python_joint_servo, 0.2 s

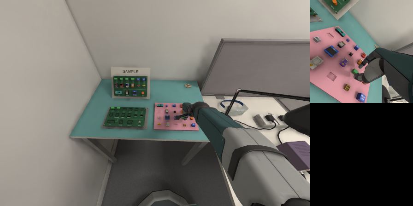R joints -78 27 98 18 -5, 174 603 44, 5 -1 -100, 14 99 0, 11, tips 15 29 125, 15 65 126, 6 44 74. Torso joints 477. Base. Head 83 49. Camera -51 250 605, 7 65 -76, 99 -11 0
arm.servo_j([-1.363, 0.474, 1.706, 0.315, -0.079])
arm.gripper.move(0.011)
arm.move_thumb(0.015, 0.029, 0.125)
arm.move_index(0.015, 0.065, 0.126)
arm.move_middle(0.006, 0.044, 0.074)
torso.move(0.477)
base.move(0.000, 0.000, 0.000)
head.move(1.456, 0.861)

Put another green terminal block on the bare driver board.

arm.servo_j([-1.363, 0.496, 1.707, 0.291, -0.078])
head.move(1.458, 0.862)
